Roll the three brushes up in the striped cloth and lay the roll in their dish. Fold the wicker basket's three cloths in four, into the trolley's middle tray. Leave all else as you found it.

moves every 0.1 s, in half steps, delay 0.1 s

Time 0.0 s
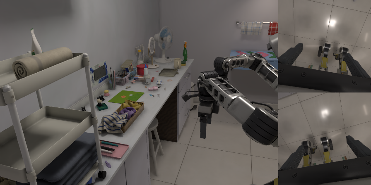C523 R603647546500600500542500591110e663603584 L564636460500600500542500591110e583593392

hold
B501500497
B505500490
B510500480
B514500470
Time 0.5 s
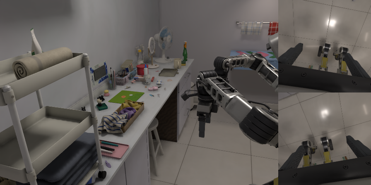C523 R604646548500600500544500590110e664603584 L563636463500600500544500590110e582593393

L500500503 B518499460
R501500501 B523499452
B526499444
B529498438
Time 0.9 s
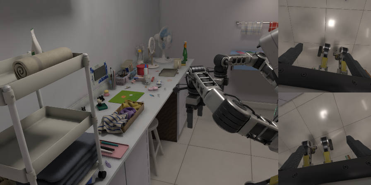C523 R607647561500600500555500583110e671603589 L556636482500600500555500583110e567593409

R501500501 B532498432
L500500503 B534498427
B535498424
B536497422
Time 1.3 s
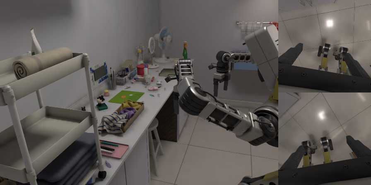C523 R618647581500600500572500570110e686603594 L550636515500600500572500570110e546593440

B537497422
B536497422
B535497424
B534498427
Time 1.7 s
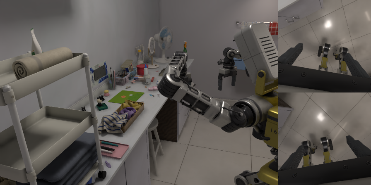C523 R634647600500600500586500550110e703603596 L552636552500600499586500550110e530593480

B532498432
B529498438
B526499444
B522499452
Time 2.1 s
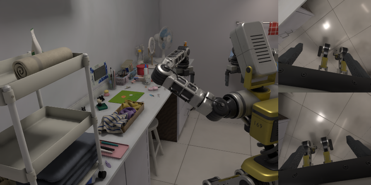C523 R651647613500600500595500532110e718603595 L561636583500600499595500532110e525593518

R499500499 L499500499 B518499460
B514500469
L499500499 B510500479
B505500490
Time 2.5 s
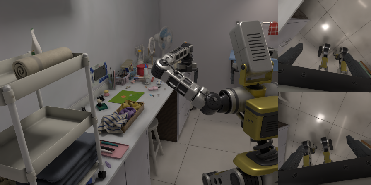C523 R661647618500600500598500521110e727603593 L569636599500600499598500521110e525593541

R497500500 L499500499
hold
L499500499
hold
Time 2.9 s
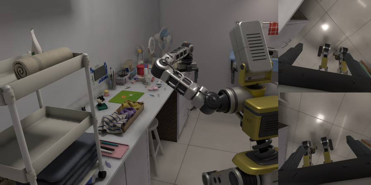C523 R661647619500600500598500520110e728603592 L569636600500600500598500520110e525593544

hold
hold
B507500500
B519500500
B533500500
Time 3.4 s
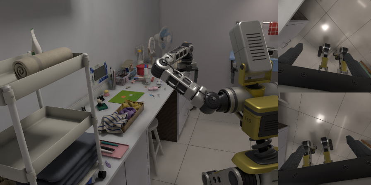C523 R661646620500600500598500520110e728603593 L569636601500600500598500520110e525593545

B545500500
B553500500
B558500500
B560500500
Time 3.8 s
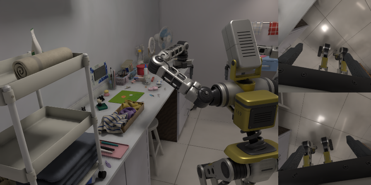C523 R657647641500600500598500520110e724603611 L565636622500600500598500520110e522593563

B560500500
B555500499
B547500499
B537500500
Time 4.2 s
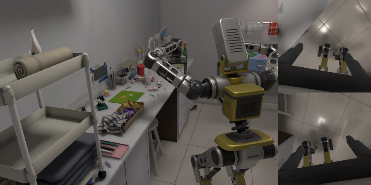C523 R652647666500600500598500520110e719603637 L560637647500600499598500520110e516593588

B525500500
B512500500
hold
hold
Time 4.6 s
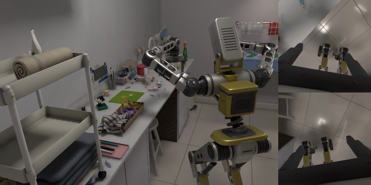C523 R650647675500600500598500520110e717603649 L558637657500600499598500520110e514593600

hold
hold
hold
L499490510506502500500
L498478523513506501500
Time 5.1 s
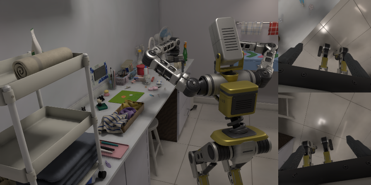C523 R650647675500600500598500520110e717603648 L558636656500600500598500520110e514593600

L495464534520510502500
L494456541526512502500
L494452547528514502500
L495452548528514502500
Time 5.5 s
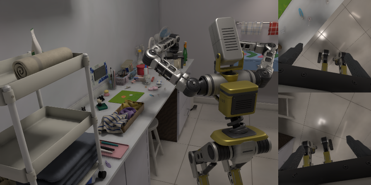C523 R650647675500600500598500520110e717603649 L557629663499599514599499513110e515592600

L494452547527512504500
L494452544527512504500e506490494
L495462537523510502500e504490496
L498472526516508501500
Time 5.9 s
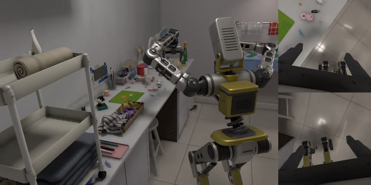C523 R650647675500600500598500520110e717603649 L556619673499594534600500503110e516590599

L499486513
L499496504503502500500
hold
hold
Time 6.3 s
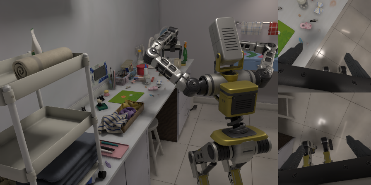C523 R650647675500600500598500520110e717603649 L555615677500591541600500499110e516590599

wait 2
B499500501
B499500505
B500500512
B500500518
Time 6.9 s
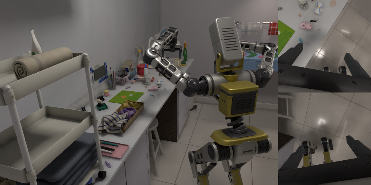C523 R650647675500600500598500520110e716603649 L555615676500591541600500499110e516590598

B500500524
B500500529
R497500500 B500500535
B500500540
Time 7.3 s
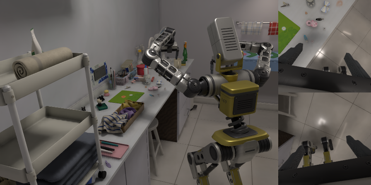C523 R642647676500600500596500527110e710603655 L547615671497591541600500506110e514590590

L499500499 B500500545
B500500550
B500500555
B500500560
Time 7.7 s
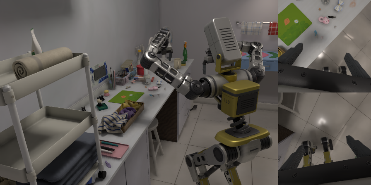C523 R627647677500600500592500540110e697603666 L533615659492591540598500520110e512590574

L500500500500498500500 B500500564
B500500568
B500500571
B500500573
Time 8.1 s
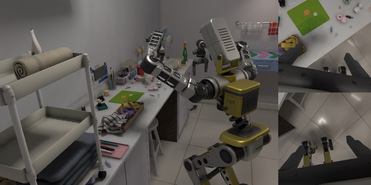C523 R605647675500600500582500557110e676603677 L517615639484591538592500540110e513590551

B500500576
L500500497 B500500579
R499500499 B500500581
L500500500 B500500582
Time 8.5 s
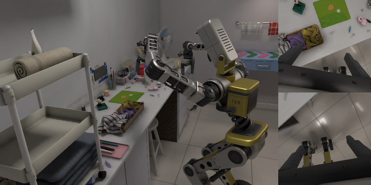C523 R581647667500600500566500575110e649603686 L504615611475591533580500560110e519590525

B500500583
B500500583
B500500583
B500500583
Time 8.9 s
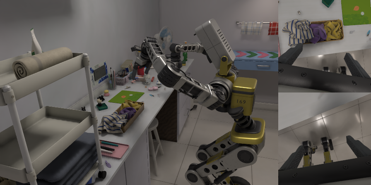C523 R557647651500600500545500589110e618602688 L497615578468591526562500578110e534590499

B500500583
B500500581
B500500579
B500500577
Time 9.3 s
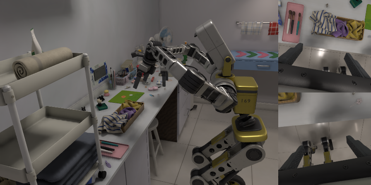C523 R538647631500600500521500598110e588602681 L498615544462591517540500592110e554590477

B500500575
B500500572
B500500569
B500500566
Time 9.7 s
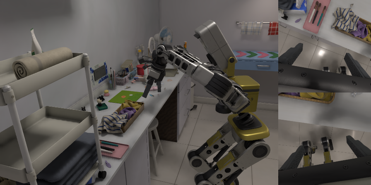C523 R525647608500600500498500600110e563602669 L507615515460591507518500598110e577590463

B500500562
B500500557
R500500503 B500500552
B500500547
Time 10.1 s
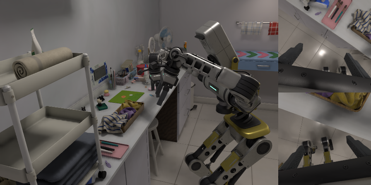C523 R519647588500600500479500598110e544602655 L520615493459591500499500600110e598590455

L499500501 B500500543
B500500538
B500500532
B500500526
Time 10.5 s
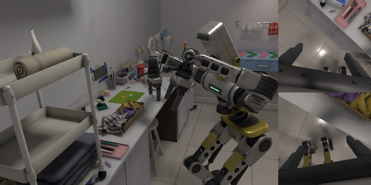C523 R518647574500600500466500594110e533603643 L530615479459591494485500599110e613590452

B500500520
B500500514
R500500503 L499500501500502500500 B500500508
B502500503
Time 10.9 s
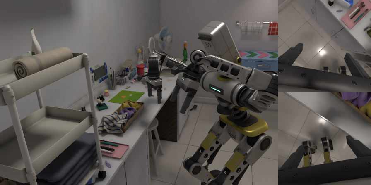C523 R517647566500600500459500591110e529603637 L536615473460591491479500598110e621590452

B512500500
R499500499 B527500499
B542500500
B550500500
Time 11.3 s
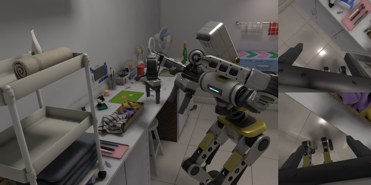C523 R513646564500600500459500591110e523603634 L532614471460591491479500598110e616590450

B550500500
B542500500
B529500500
B513500500
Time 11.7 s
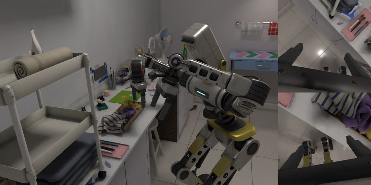C523 R493647555500600500459500591110e504603626 L512615462460591492479500598110e597590441

hold
hold
hold
hold
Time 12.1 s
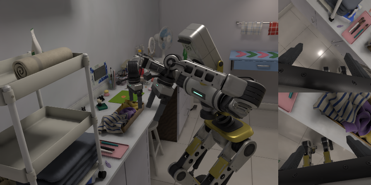C523 R490647554500600500459500591110e501603624 L510615461460591492479500598110e594590440

hold
hold
B508500500
B523500500
B538500500
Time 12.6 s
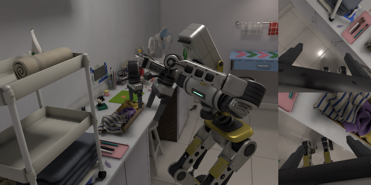C523 R490646554500600500459500591110e500603624 L509615460460591491479500598110e593590439

B547500500
B546500500
B536500500
B520500500
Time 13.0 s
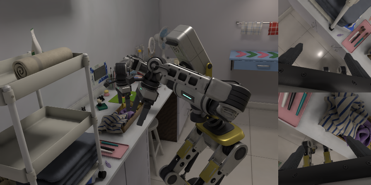C523 R472647546500600500459500591110e483603616 L491615453460591492479500598110e576590432

B505500497
B498500490
B498500479
B500500467
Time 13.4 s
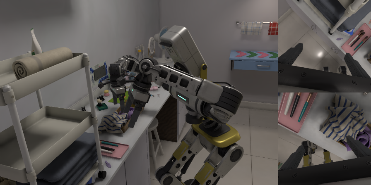C523 R468647545500600500460500592110e480603616 L486615452460591492480500598110e570590430

R499500501 B501500456
R500500503 L499500501 B502500448
L497500503 B502500440
B502500434
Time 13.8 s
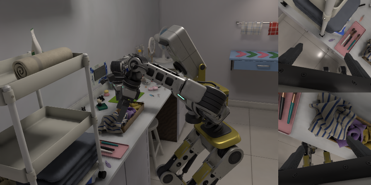C523 R469647559500600500472500596110e489603628 L475615464459591497493500600110e555590432

B502500429
B502500425
B502500423
R501500501 B502500424
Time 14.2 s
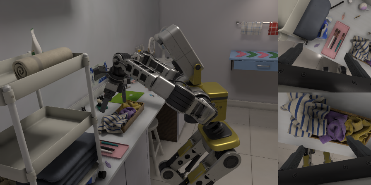C523 R473647582500600500494500600110e508603645 L458615489460591506515500599110e530590439

B501500426
B501500429
B501500434
B502500442
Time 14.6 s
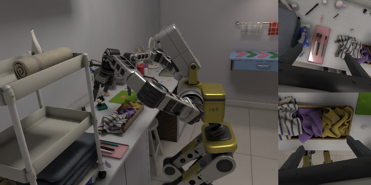C523 R484647605500600500517500599110e533603658 L448615517462591515537500593110e507590453

R499500499 B501500450
B501500459
L501500499 B501500469
B501500480
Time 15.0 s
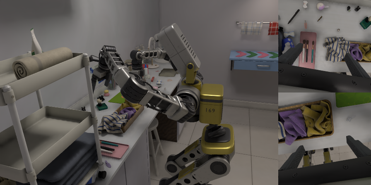C523 R494647619500600500532500595110e550603663 L445615538465591521551500586110e492590465

R499500499 L500500497 B500500491
hold
hold
L500500500
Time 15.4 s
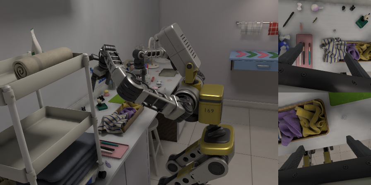C523 R497647622500600500536500593110e555603664 L444615543466591522554500584110e489590468

hold
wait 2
R498500496497500500500
R498500487494500500500
R497502477490502502500
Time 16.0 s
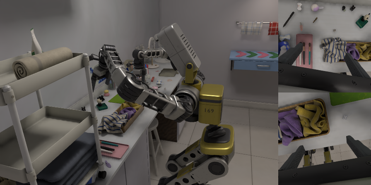C523 R497647621500600499536501593110e554603664 L444615542466591522554500584110e489590468

R495502465486502503500e499498499
R493500455480504503500e498492496
R493498446476506502500e496494496
R491496437470506502500e496496496
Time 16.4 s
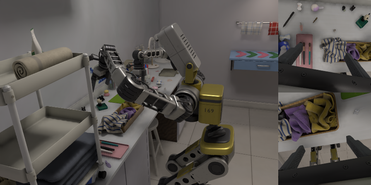C523 R496647613498599486538513591110e554602664 L444615542466591522554500584110e489590468

R490492427466508501500e496496496
R488486420462512499500e493498496
R487480415458516498500e493498496
R487472410455518498500e494496494
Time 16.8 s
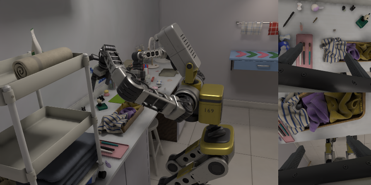C523 R493644596496592461545537581110e552601662 L444615542466591522554500584110e489590468

R485462408452522495500e493496493
R481452410447526491500e491498495
R475444413445530489500e490496493
R468440417445534486500e490494490
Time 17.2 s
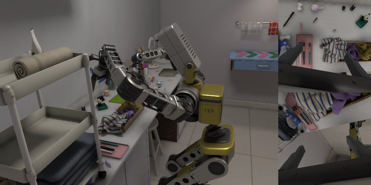C523 R490635576490571431560560553110e550600661 L444615543466591522554500584110e489590468

R460434429443538482500e490496490
R451430442441542477500e488496492
R442430456443548473500e488496492
R436436472443552467500e490496490
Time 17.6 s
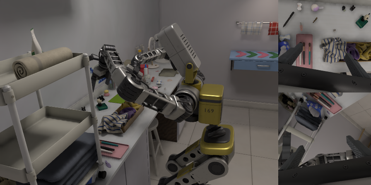C523 R480621561474540412579561504110e548599658 L444615543466591522554500584110e489590468

R426444488443554465500e490496490
R418456508443558462500e488494489
R414468526442562456500
R415484543442564450500
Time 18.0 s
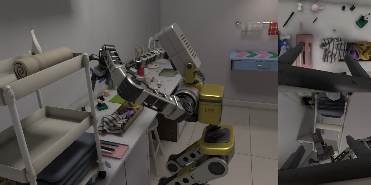C523 R463610560444514418582526449110e545597656 L444615542466591522554500584110e489590468

R418500557441566446500e487496488
R428516567441568441500e487496488
R442532572439568439500e487498488
R461546570441566438500e487498488
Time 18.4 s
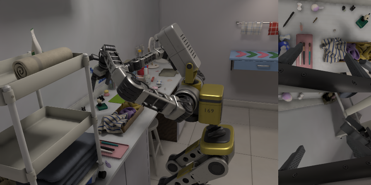C523 R446611573415515449544465417110e543596653 L444615542466591522554500584110e489590468

R477556564442562439500e487496488
R496562557445560439500e488496489
R512568548449560440500e490496488
R528568538453558442500
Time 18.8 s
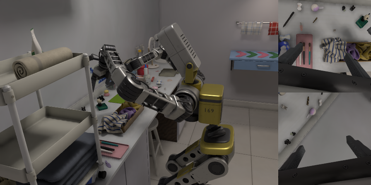C523 R443624586411542480479426437110e540596651 L444615543466591522554500584110e489590468

R542566529459556444500
R553562520465552444500
R561558511469548446500
R568550504475544448500
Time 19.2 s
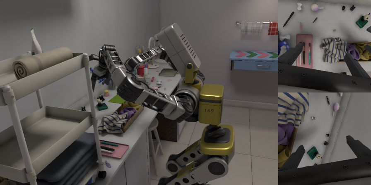C523 R453638592432573496429433479110e538595648 L444615542466591522554500584110e489590468

R571540498480542451500
R572532494483538454500
R571524493486532456500
R568516493491528461500
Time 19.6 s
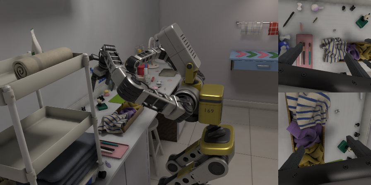C523 R468646592462593500408463513110e536595646 L444615542466591522554500584110e489590468

R562510493495524465500
R554506493496520469500
R546502492495516473500
R539502493497512477500
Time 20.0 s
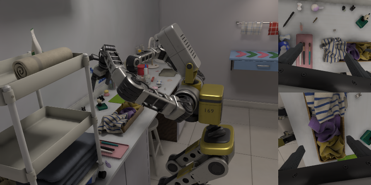C523 R481648590487599501406488531110e535595645 L444615542466591522554500584110e489590468

R531500496500508483500
R521498498500506489500
R513498498500504492500
hold
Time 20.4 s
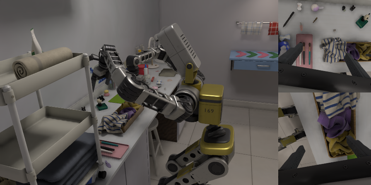C523 R488648589499600500407499537110e535595645 L444615542466591522554500584110e489590468

hold
R500534497500500500463e496508502 L508516500497504497495
R498568496499500501460e490520504 L518536498494508494484
R497580497499500501460e486528506 L527556495490510490500
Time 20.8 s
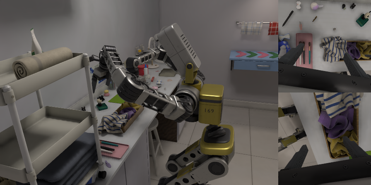C523 R488653589500600500407500537078e534596644 L446617542467592522556500583094e489590467

R497574497500500500466 L535570492490512488488
R500546497 L539576493488514486500
L539576493486516486489
L539576493486516486500
